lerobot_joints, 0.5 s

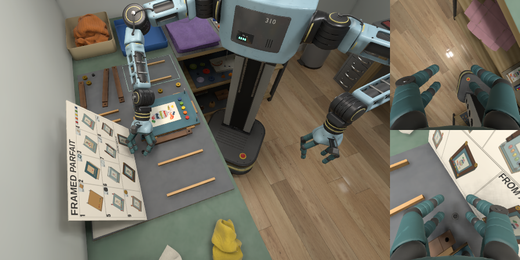R joints 81 57 -114 91 45 -24 143, 607 -279 832, 65 17 -74, 26 -97 0, 39, tips 19 -27 132, 19 28 132, -19 29 131, -19 -29 131. L joints 90 90 -100 130 -105 75 -38, 390 345 929, 20 3 -98, 17 -99 0, 56, tips 19 36 131, 19 -36 131, -19 -36 131, -19 36 131. Torso joints 705. Base. Camera 888 107 1636, -49 -23 -84, -42 91 -1
{"right_j1.pos": 81.4, "right_j2.pos": 56.6, "right_j3.pos": -114.0, "right_j4.pos": 90.9, "right_j5.pos": 45.3, "right_j6.pos": -23.8, "right_j7.pos": 142.9, "right_grip.pos": 35, "right_thumb_x.pos": 18.7, "right_thumb_y.pos": -26.9, "right_thumb_z.pos": 131.6, "right_index_x.pos": 18.6, "right_index_y.pos": 27.9, "right_index_z.pos": 131.5, "right_middle_x.pos": -18.6, "right_middle_y.pos": 28.6, "right_middle_z.pos": 131.3, "right_ring_x.pos": -18.6, "right_ring_y.pos": -28.8, "right_ring_z.pos": 131.2, "left_j1.pos": 90.3, "left_j2.pos": 90.3, "left_j3.pos": -100.0, "left_j4.pos": 130.2, "left_j5.pos": -105.5, "left_j6.pos": 75.2, "left_j7.pos": -38.0, "left_grip.pos": 50, "left_thumb_x.pos": 18.6, "left_thumb_y.pos": 36.0, "left_thumb_z.pos": 131.1, "left_index_x.pos": 18.6, "left_index_y.pos": -36.2, "left_index_z.pos": 130.7, "left_middle_x.pos": -18.6, "left_middle_y.pos": -36.2, "left_middle_z.pos": 130.7, "left_ring_x.pos": -18.6, "left_ring_y.pos": 36.1, "left_ring_z.pos": 130.9, "t1.pos": 704.6, "forward.pos": 0.0, "left.pos": 0.0, "turn_left.pos": 0.0}

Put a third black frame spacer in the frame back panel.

{"right_j1.pos": 77.9, "right_j2.pos": 55.5, "right_j3.pos": -112.6, "right_j4.pos": 88.7, "right_j5.pos": 42.1, "right_j6.pos": -22.5, "right_j7.pos": 144.9, "right_grip.pos": 17, "right_thumb_x.pos": 18.7, "right_thumb_y.pos": -15.8, "right_thumb_z.pos": 131.6, "right_index_x.pos": 18.6, "right_index_y.pos": 17.4, "right_index_z.pos": 131.5, "right_middle_x.pos": -18.6, "right_middle_y.pos": 18.9, "right_middle_z.pos": 131.3, "right_ring_x.pos": -18.6, "right_ring_y.pos": -20.0, "right_ring_z.pos": 131.2, "left_j1.pos": 90.3, "left_j2.pos": 90.3, "left_j3.pos": -100.0, "left_j4.pos": 130.1, "left_j5.pos": -105.5, "left_j6.pos": 75.2, "left_j7.pos": -38.0, "left_grip.pos": 50, "left_thumb_x.pos": 18.6, "left_thumb_y.pos": 36.7, "left_thumb_z.pos": 131.2, "left_index_x.pos": 18.6, "left_index_y.pos": -36.0, "left_index_z.pos": 130.3, "left_middle_x.pos": -18.6, "left_middle_y.pos": -36.0, "left_middle_z.pos": 130.3, "left_ring_x.pos": -18.6, "left_ring_y.pos": 36.1, "left_ring_z.pos": 130.4, "t1.pos": 704.6, "forward.pos": 0.0, "left.pos": 0.0, "turn_left.pos": 0.0}
